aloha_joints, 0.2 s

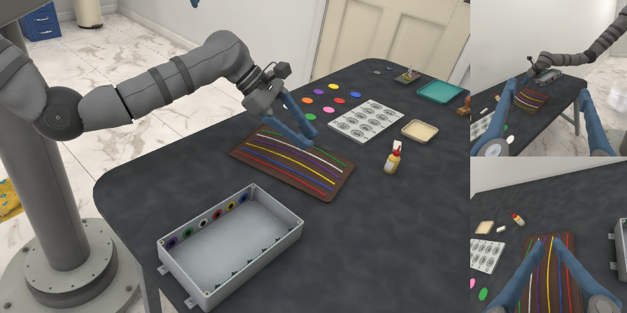R joints 41 3 -36 74 143 84 38, 766 -105 870, 77 -17 -62, -35 -91 -19, 17. L joints 21 59 -14 95 -65 85 -120, 505 267 1058, 16 -98 -14, -94 -10 -34, 124. Camera 652 -747 1308, -5 78 -62, 99 11 6
[0.369, 1.030, -0.251, 1.656, -1.142, 1.480, -2.091, 1.00, 0.711, 0.044, -0.620, 1.300, 2.500, 1.460, 0.667, 0.14]

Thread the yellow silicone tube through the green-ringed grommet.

[0.367, 1.030, -0.250, 1.657, -1.141, 1.479, -2.091, 1.00, 0.878, -0.071, -0.635, 0.939, 2.540, 1.478, 0.566, 0.14]
